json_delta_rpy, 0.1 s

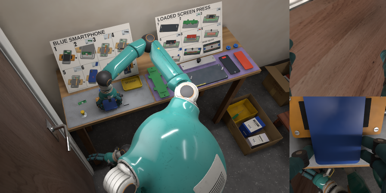R 423 -39 830, 0 -1 -100, -50 -86 1, 68, tips 0 -44 146, 12 41 147, -12 41 147. L 313 204 593, 47 53 -71, -80 -8 -59, 126, tips 0 75 145, 12 -74 147, -12 -74 147. Base. Camera -115 340 1903, 34 -42 -84, -77 -63 1

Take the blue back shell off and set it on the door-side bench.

{"right": {"grip": 0.38, "thumb": {"thumb_x": 0.0, "thumb_y": 12.9, "thumb_z": -6.4}, "index": {"index_x": 0.0, "index_y": -12.2, "index_z": -4.3}, "middle": {"middle_x": 0.0, "middle_y": -13.2, "middle_z": -4.4}}}
